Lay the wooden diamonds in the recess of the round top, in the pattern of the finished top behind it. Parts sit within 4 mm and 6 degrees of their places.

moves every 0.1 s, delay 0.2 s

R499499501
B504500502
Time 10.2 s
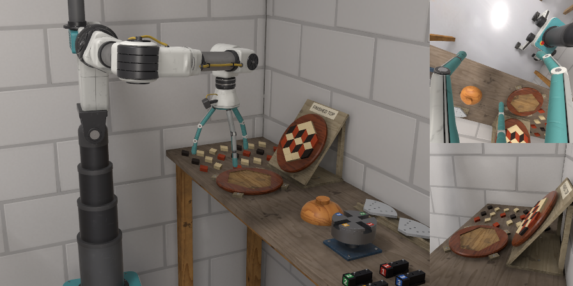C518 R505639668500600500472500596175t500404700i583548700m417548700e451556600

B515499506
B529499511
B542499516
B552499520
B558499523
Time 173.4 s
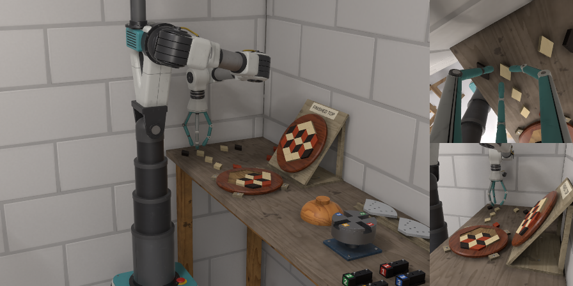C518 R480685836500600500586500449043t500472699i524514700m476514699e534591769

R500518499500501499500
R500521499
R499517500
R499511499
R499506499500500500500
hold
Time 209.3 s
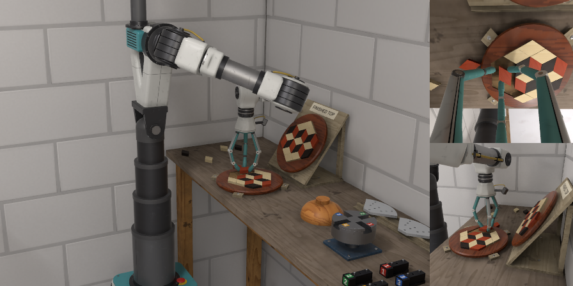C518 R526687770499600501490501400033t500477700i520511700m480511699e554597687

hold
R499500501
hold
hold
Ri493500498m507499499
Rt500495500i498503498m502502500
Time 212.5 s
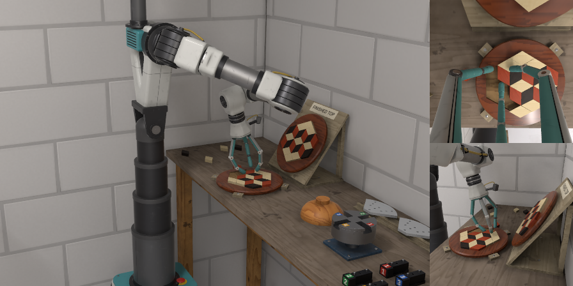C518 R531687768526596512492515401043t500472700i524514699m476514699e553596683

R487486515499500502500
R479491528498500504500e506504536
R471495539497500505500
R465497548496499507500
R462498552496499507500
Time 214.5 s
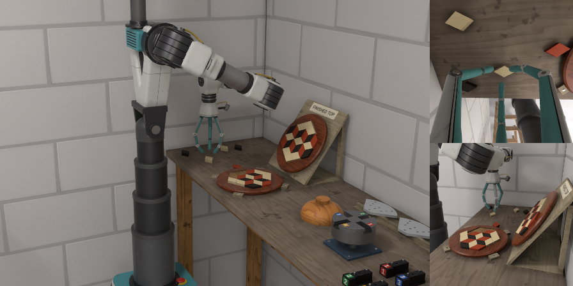C518 R492685817500600500493500400043t500472700i524514699m476514699e542610743

hold
R498509501
R498519502
R498522502
R499519501
hold
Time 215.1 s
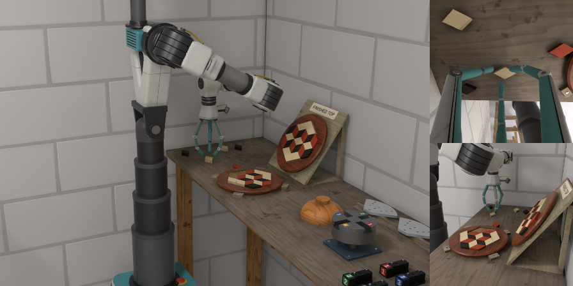C518 R492689818500600500493500400043t500472700i524514699m476514699e541611743

R499505501
hold
hold
hold
Rt500503500i498499500m502499500
Rt500505500i496497500m503498500
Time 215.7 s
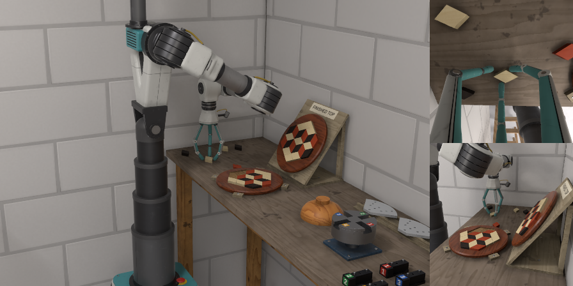C518 R492693818500600500493500400043t500472700i524514699m476514699e540613743

Rm503498500
Rm503498500
R499500500t500504499i495497499m505497499
Rt500504499
R499499500t500499500i499500500m502500500
R499493500t500498501
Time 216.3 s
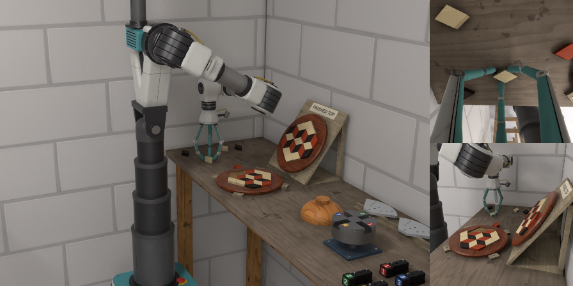C518 R492693818500600500493500400033t500478699i521511699m479512699e540613743

R499485500
R500477499i498501500m502500500
R501472495m503500501
R507475481
R514481465m503499500
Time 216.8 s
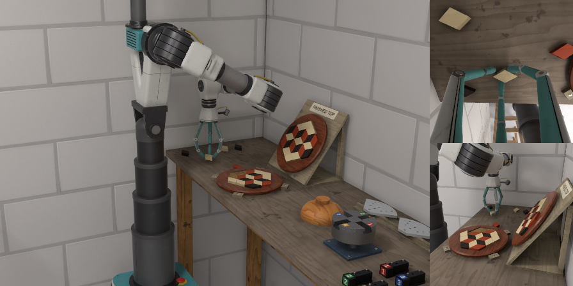C518 R492689818500600500493500400034t500478700i521511700m479512699e541611743

R520488452i497500500m503499499
R523493444
R524496441i497500499m503499499
R524497441499501500500i496499499m503499499
R524498441
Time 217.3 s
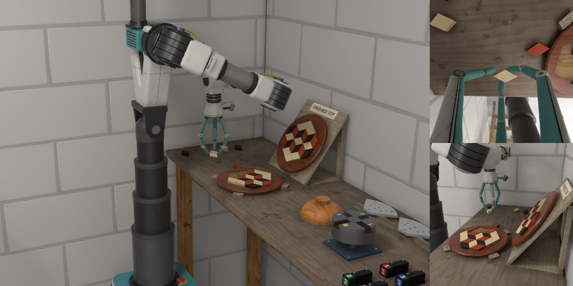C518 R498682804500600501493501400034t500478700i521512700m480512700e548607730

R524498442i496499499
R523498443m504499499
R522498445
R519499452i496499499m504500499
R515501461m504500498
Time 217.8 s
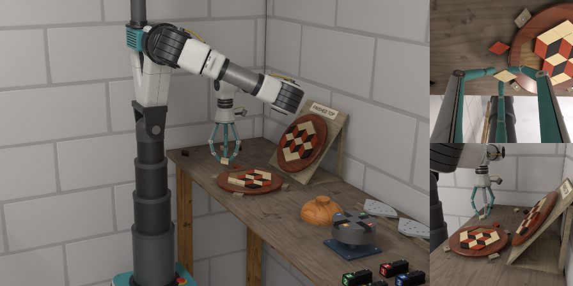C518 R509682780500600501492501400033t500478700i521512700m480511700e553603704

R509504475i495499499
R504506486i495499498
R501506495
R500504499
Ri495499499m505499499
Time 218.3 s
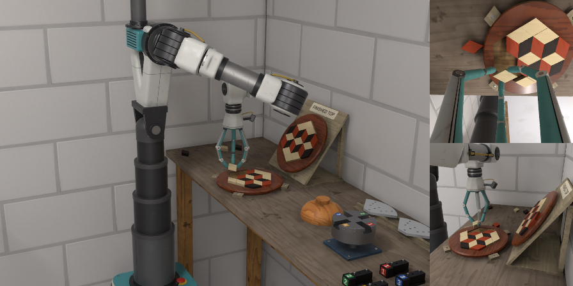C518 R515682766500600501492501400033t500478700i520512700m480511699e553599686

hold
hold
R500503501500501501500m506499499
R500507502
R500509501
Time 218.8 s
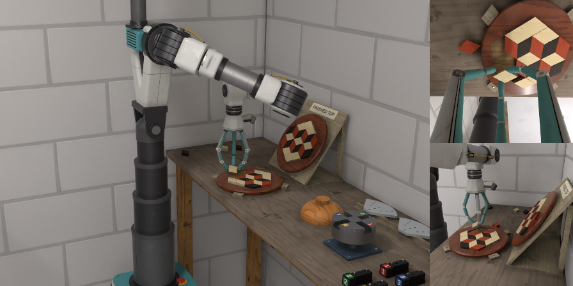C518 R515684765500600500492500400033t500478700i520511699m479511699e552600686

R500508501
R500507500
R500506500i494499500m506499500
R500506500
R499506500
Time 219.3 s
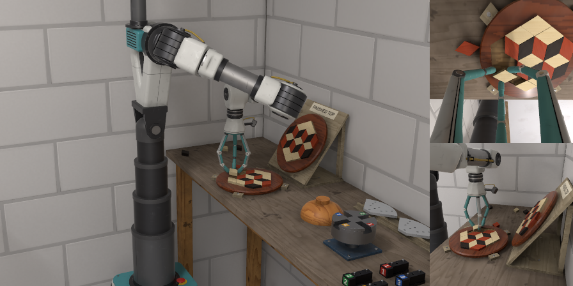C518 R516687765499600500491500400033t500478700i520511699m480511699e552601685

hold
Ri494499498
Rm506499498
hold
hold
